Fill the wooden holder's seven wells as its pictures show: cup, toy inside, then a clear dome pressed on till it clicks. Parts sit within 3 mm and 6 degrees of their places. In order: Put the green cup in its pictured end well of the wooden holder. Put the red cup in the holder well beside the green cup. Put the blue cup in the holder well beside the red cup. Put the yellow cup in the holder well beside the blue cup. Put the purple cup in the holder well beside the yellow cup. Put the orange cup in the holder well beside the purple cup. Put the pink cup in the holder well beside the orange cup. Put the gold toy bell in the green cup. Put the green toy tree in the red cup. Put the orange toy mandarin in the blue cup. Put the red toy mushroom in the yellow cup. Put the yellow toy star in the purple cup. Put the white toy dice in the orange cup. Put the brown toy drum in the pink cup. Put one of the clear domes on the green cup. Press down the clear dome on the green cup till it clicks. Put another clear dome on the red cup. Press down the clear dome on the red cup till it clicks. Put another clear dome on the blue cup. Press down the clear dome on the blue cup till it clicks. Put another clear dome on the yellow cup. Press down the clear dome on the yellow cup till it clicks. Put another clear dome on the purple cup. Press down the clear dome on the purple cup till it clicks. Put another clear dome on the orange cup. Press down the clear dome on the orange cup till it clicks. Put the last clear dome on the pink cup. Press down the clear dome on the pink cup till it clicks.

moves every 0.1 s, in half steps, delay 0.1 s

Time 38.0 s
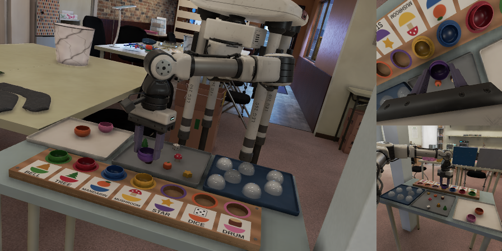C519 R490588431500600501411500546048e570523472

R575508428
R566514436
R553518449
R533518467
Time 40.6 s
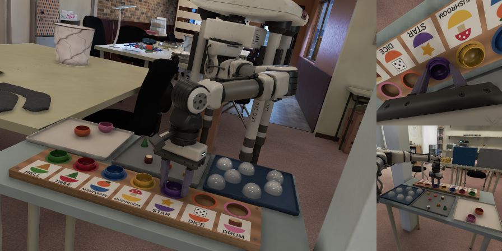C519 R508599413501600501411500546051e576530473

hold
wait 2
R500484500
R495470504
R473462525
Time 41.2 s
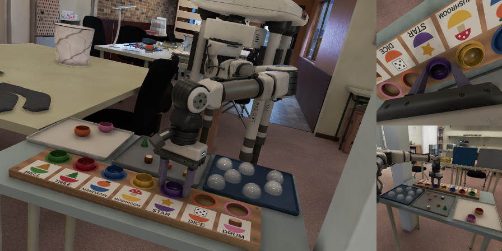C519 R508597413501600501411500546056e576530473

R447462548e488472499
R428472565e481472496
R419486570e476486493
R417496574e466490489
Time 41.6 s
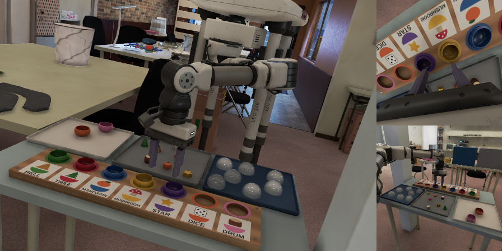C519 R498590422501600500411500546056e574525473

R417498574e462492488
R417500574e458494487
R417500574e453498487
R417500574e448496488
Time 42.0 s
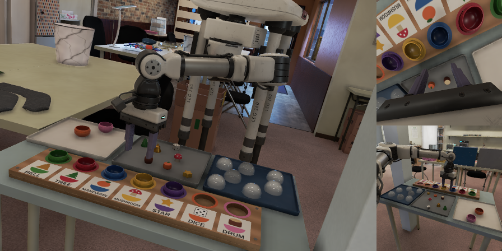C519 R481589438501600500411501546056e565523470

R417500574e442494489
R418500572e436496490
R418500572e435498491
R417500574e427502493
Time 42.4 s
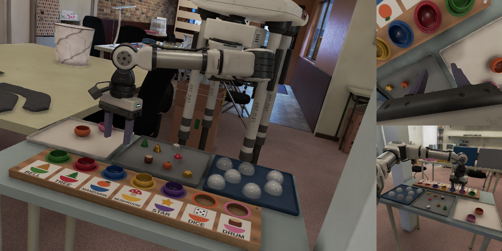C519 R463589454501600500411501546056e552522468

R419502575e425500496
R420504573e420502500
R421504572e419502504
R429508563e427502507
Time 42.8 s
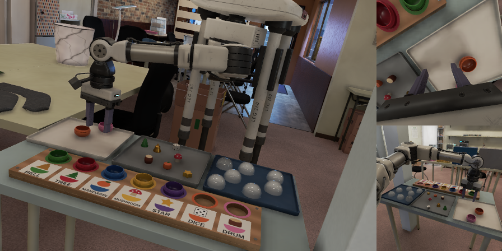C519 R445589470501600500411501546056e536522467

R442512552
R462514534
R479514517
R491510506
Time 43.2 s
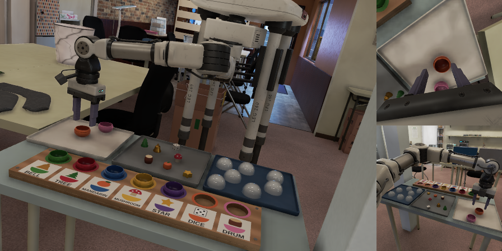C519 R433592482501600500411501546056e522523468

hold
hold
hold
hold
R500512500500500500497
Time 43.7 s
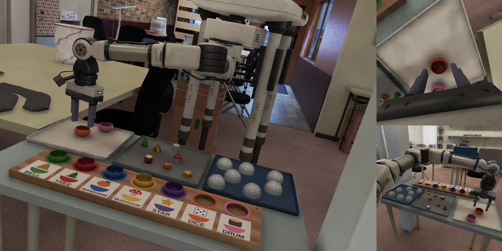C519 R432593483501600500411501546056e521524469

R502522501500500500496
R502526501
R500524500
R500518500
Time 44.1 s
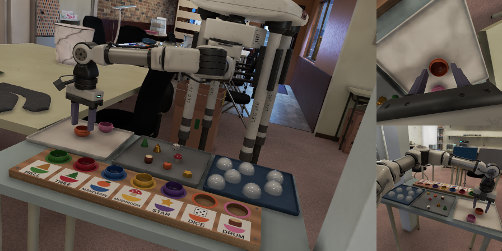C519 R432597483501600500411500546056e521526468

R500510500
R500504500
hold
R500500500500500500497
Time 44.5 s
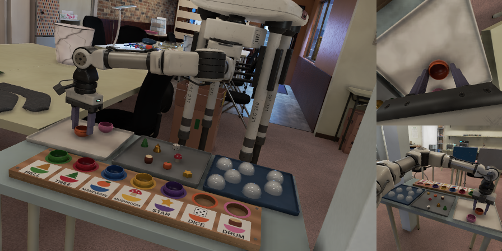C519 R432599483501600500411500546052e521528468

R501500498500500500496
R501500498500500500497
hold
hold
